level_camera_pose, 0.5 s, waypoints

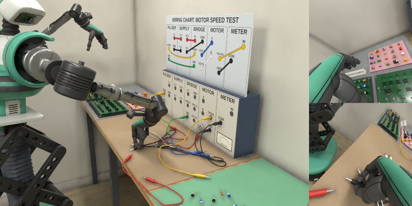R -72 495 961, -8 99 -6, -52 1 85, 0, tips 16 36 122, 16 57 124, 7 44 70, -10 41 62, -21 39 56. L -321 157 1489, 0 100 0, -70 0 -71, 96, tips 15 12 123, 21 -106 124, 4 -106 125, -13 -107 122, -28 -104 102. Base. Camera 510, 0 31 95, 100 1 0
R482624490492599494448501585000t500500500i500500500m500500500r500500500l500500500 L420539622500600500430500429096t500500500i500500500m500500500r500500500l500500500 B500500500

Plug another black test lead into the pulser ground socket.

R482620490t500501501i500499500m500500494r500501495l500501496
